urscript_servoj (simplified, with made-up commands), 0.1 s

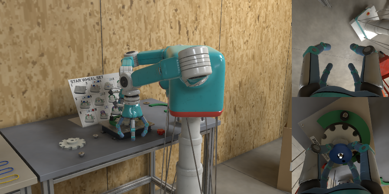R joints 73 43 -77 121 78 -85 -147, 342 -118 978, 0 0 -100, -52 -86 0, 50, tips 0 -30 123, 32 0 123, 0 33 123, -31 0 123. L joints 59 106 -68 138 -86 71 -38, 281 403 1041, -1 1 -100, 10 -100 -1, 66, tips 0 40 123, 39 0 123, 0 -39 123, -40 0 123. Torso joints 535. Base. Camera 213 1553 1494, 1 -97 -25, -100 -1 0
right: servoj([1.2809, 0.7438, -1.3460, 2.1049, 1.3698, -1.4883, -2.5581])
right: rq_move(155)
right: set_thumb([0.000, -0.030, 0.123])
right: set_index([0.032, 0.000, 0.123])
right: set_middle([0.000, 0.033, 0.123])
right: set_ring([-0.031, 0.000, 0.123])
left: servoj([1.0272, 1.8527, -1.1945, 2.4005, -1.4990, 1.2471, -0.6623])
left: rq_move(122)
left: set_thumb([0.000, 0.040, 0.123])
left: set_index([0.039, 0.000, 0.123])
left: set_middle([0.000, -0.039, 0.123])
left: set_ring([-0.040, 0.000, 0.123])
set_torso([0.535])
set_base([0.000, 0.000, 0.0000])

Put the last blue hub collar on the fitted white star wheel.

right: servoj([1.2673, 0.7370, -1.3582, 2.0982, 1.3487, -1.4793, -2.5586])
right: rq_move(184)
right: set_thumb([0.000, -0.018, 0.119])
right: set_index([0.016, -0.001, 0.118])
right: set_middle([-0.003, 0.014, 0.117])
right: set_ring([-0.013, -0.001, 0.117])
left: rq_move(121)
set_base([0.000, 0.000, 0.0002])
